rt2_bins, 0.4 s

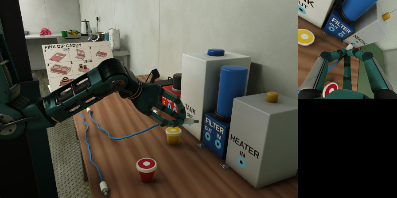R 204 455 159, 38 74 -55, 92 -27 26, 4, tips 0 -12 153, 7 4 151, -10 6 153. Base. Camera 712 66 450, -82 46 -35, 49 87 0

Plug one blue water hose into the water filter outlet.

0 112 172 82 122 142 182 255 128 129 127 126 127 127 130 126 127 128 128 128
